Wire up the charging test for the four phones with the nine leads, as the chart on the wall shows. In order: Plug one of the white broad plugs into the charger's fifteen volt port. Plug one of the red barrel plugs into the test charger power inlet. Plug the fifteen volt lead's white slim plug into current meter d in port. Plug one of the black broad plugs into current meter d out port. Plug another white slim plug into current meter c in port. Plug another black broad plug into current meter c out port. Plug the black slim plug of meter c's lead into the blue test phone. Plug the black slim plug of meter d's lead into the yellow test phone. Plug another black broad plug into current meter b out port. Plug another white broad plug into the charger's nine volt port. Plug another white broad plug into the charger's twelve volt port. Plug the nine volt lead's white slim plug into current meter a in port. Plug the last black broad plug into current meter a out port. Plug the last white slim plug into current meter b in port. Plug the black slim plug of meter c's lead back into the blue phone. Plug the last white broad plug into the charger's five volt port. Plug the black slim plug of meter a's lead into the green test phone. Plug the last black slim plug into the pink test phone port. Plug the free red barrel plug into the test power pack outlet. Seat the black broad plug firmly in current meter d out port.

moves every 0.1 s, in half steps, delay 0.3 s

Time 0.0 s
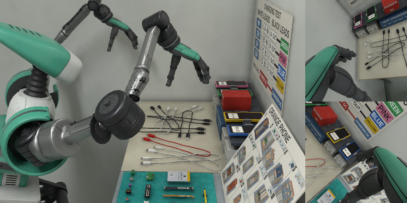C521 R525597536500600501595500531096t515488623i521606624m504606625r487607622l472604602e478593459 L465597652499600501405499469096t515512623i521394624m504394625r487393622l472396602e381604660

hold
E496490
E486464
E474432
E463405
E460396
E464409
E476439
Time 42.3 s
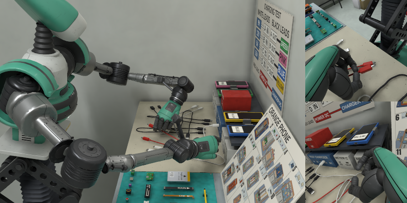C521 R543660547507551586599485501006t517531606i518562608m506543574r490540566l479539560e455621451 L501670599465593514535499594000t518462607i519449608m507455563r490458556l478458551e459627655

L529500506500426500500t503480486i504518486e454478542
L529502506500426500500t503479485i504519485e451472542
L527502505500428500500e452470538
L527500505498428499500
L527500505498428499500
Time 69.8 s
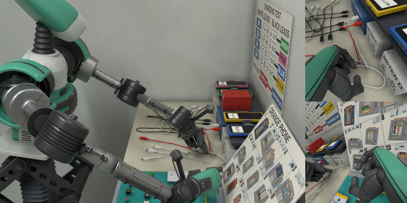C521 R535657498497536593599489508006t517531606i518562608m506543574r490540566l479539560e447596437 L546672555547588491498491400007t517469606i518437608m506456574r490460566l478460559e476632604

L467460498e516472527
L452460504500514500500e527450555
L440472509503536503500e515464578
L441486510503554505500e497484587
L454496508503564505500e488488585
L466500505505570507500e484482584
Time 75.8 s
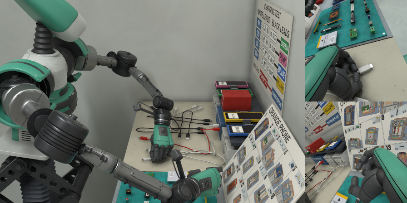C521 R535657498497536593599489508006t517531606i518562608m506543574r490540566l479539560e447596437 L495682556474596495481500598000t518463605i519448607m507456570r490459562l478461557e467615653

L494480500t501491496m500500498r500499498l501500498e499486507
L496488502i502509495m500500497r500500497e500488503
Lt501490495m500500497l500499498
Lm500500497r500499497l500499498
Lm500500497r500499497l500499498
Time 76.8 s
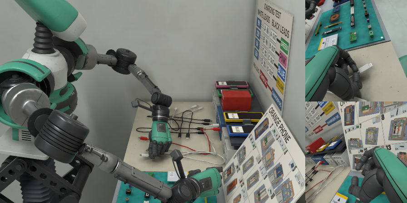C521 R535657498497536593599489508006t517531606i518562608m506543574r490540566l479539560e447596437 L494678556473596495480499598000t517462606i519448608m507456564r490458557l478459552e466613655

L536486504499430502500t502489494i502510493
L537494503497428503500t502487493i503512492
L536498501497426503500t502485492i503514491
L536498501499426502500t502483490i503515489e503508497
L537498500500426500500t503482489i504516488
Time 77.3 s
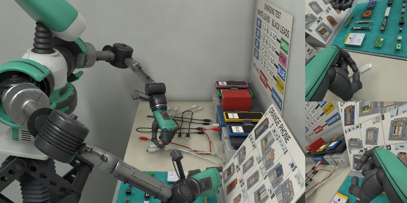C521 R535657498497536593599489508006t517531606i518562608m506543574r490540566l479539560e447596437 L501668557478596483437499578000t517462606i519448608m507455563r489457556l478459551e463608660

L537498500500426500500t503481488i504517487
L535498499497426500500i504518486
L535498499497426500500t503480487
L534498500500426500500i504519485e536526446
L534500500500424500500t504479486i505519485e539524436
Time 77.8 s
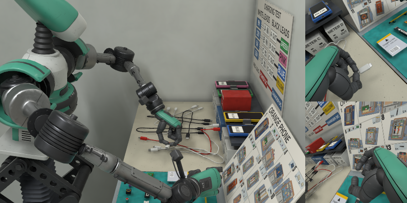C521 R535657498497536593599489508006t517531606i518562608m506543574r490540566l479539560e447596437 L512668556493595470402499521000t517462606i519448608m507455563r489457556l478459551e464611658

L535500499500424500500e538524427
L535498496500426500500e536526421
L534500497502426501500e533524415
L534500497502426501500e530522410
L535500496501426498500e524518407
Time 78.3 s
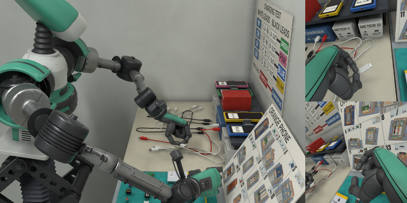C521 R535657498497536593599489508006t517531606i518562608m506543574r490540566l479539560e447596437 L523667556514594470411499454000t517462607i519448608m507455563r489457556l478459551e472618644

L538502496501426498500e519516403
L548512493502426501500e515510397
L556522493502430501500e510504393
L555526494501444498500
L544524498501460498500
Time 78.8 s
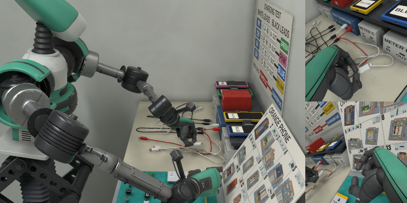C521 R535657498497536593599489508006t517531606i518562608m506543574r490540566l479539560e447596437 L534667556531594486460499408000t517462606i519448609m507455563r489457556l478459551e479623621

L524514500501478498500
hold
Lt503481488i504518486m500499499
L500500500t502485491i503515490r500499499l500499499
Lt502490494i503511493
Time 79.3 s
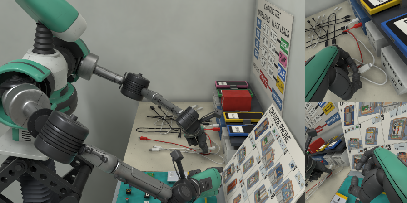C521 R535657498497536593599489508006t517531606i518562608m506543574r490540566l479539560e447596437 L545672555534594500498500400000t517462606i519448609m507455563r489457556l478459551e481623599

Li502511493
L500500500499500502500
L511500496500502513500
L521500491499504523500
L523500491497504521500t502488493i502511492
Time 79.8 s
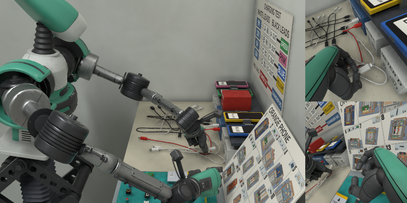C521 R535657498497536593599489508006t517531606i518562608m506543574r490540566l479539560e447596437 L545672555534594499498500400000t517462607i519448609m507454562r490456555l478458550e480623599

L521500494498502514500t502486492i503513491e501470464
L517498499500502506500t502487492e502474476
L511496499e502484489
L506500500i503512491e502490494
L507498501t502490494i503510493
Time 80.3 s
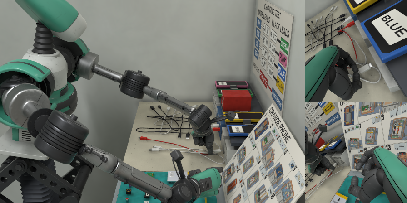C521 R535657497497536593599489508006t517531606i518562608m506543574r490540566l479539560e447596437 L550673554519598498496499400000t517462607i519448609m507454562r490456555l478458550e481618590

L507498501
L507498501
L507498501500502500500t502487493i503512492e501488498
L509498502t502485491i503514490e503484500
L509498502498502499500t503483490i504516488
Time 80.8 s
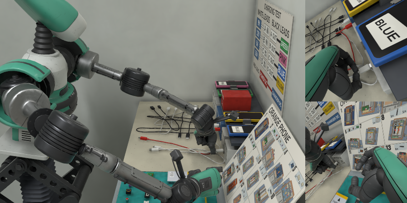C521 R535657498497536593599489508006t517531606i518562608m506543574r490540566l479539560e447596437 L552673554519598498495499400000t517462607i519448609m507454562r490456555l478458550e481615588

Lt504482488i504518486
Lt505480486i505519484
Lt505479486i505520484
hold
L509498502500502500500
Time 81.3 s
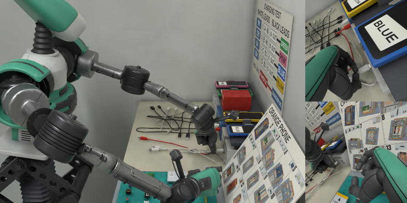C521 R535657498497536593599489508006t517531606i518562608m506543574r490540566l479539560e447596437 L552673554519598497494498400000t516462607i519448609m507454562r490456555l478458550e482613588

L513498503500506500500
L516496503
L516496503500504500500
L517498502
hold
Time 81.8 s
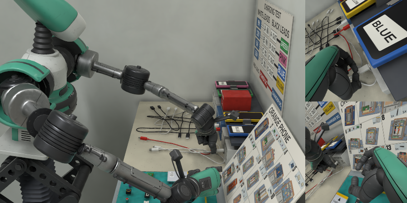C521 R535657498497536593599489508006t517531606i518562608m506543574r490540566l479539560e447596437 L553673554519598497491499400000t516461607i519448609m507454562r490456555l478458550e482613589

L513498500
L511498502
L504498501
L496500502
L495500503
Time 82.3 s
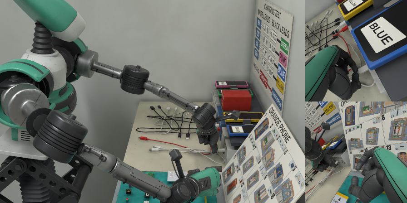C521 R534657498497536593599489508006t517531606i518562608m506543574r490540566l479539560e447596437 L554673554519598497490499401000t515461607i519448609m507454562r490456555l478458550e482613588

L496500502500500500500
Lt504481487i504519485
Lt503485490i503515488
Lt503486491i503514489
Lt502490494i502509493m500501503r500501502l501501502
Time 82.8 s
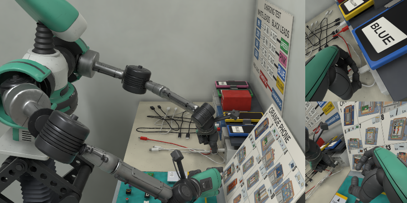C521 R535658497497536593599489508006t517531606i518562608m506543574r490540566l479539560e447596437 L553672554519598497490499401000t516461607i519448609m507454562r490456555l478458550e483613590

Lt501499498i500498497m500501506r500502505l502503504
Lt501506501i499491499m500502510r501504507l501502506
Lt501508501i499490499m500501505r500502508l501502507
Lt500508501i499491501
Lt500503499i499496500m499500502l500501503
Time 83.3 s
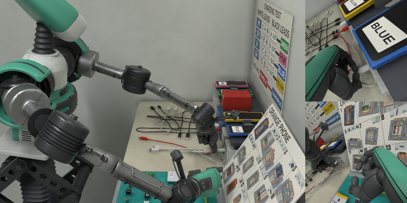C521 R535657498497536593599489508006t517531606i518562608m506543574r490540566l479539560e447596437 L553672554519598497490499401000t517462606i519446608m507456566r490458559l479460553e482613590

Lt500500499i500499500m499500504r500500502
Li500501500r500500501
Li500501500
L496496502
L477476502e509490529
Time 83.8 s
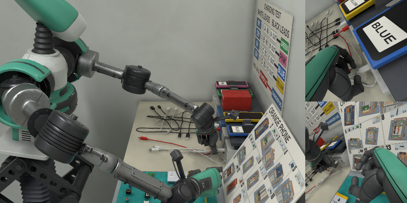C521 R535657498497536593599489508006t517531606i518562608m506543574r490540566l479539560e447596437 L553673554519598497490499401006t518468606i518437608m506457573r490460566l479461559e482613590

L459452502500502500500
L449432498499514492500
L443424496497528482500
L453414494494542474500
L469406490489552470500e502466593
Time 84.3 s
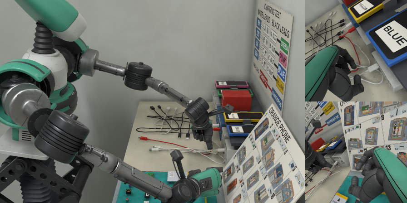C521 R535657498497536593599489508006t517531606i518562608m506543574r490540566l479539560e447596437 L547666554520598496488499401006t518468606i518437608m506457574r490460566l478461559e484612596

L479408487485558466500e495464595
L482416487480560467500e485472598
L482424487476560469500e475482600
L485428487474560472500e465488599
L486432488470560474500e455494599
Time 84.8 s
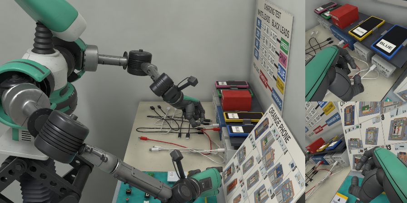C521 R535657498497536593599489508006t517531606i518562608m506543574r490540566l479539560e447596437 L538643551540588474446499416006t518468606i518437608m506457574r490460566l478461559e485606621

L486432488467560477500e447498596
L488434490466560481500e443500588
L490434487463560484500e447498571
L493442489467552490500
L497456495473538495500
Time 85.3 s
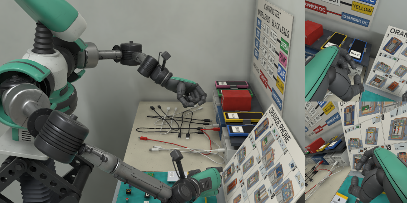C521 R535657498497536593599489508006t517531606i518562608m506543574r490540566l479539560e447596437 L534623546532566432410499457006t518468606i518437608m506457574r490460566l479461559e475603647

L500474497483522499500
L501490498493510499500
hold
hold
hold
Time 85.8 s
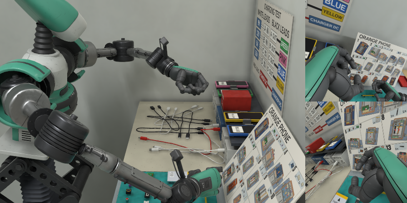C521 R535657498497536593599489508006t517531606i518562608m506543574r490540566l479539560e447596437 L531611543508548412400499491006t518468606i518437608m506457574r490460566l479461559e466602658

L500498500500500497500
L500496500501502493500
L500492497506506484500
L502488494509510474500e501494498
L502482491513514464500e500488503
L501478490519518453500e502488501
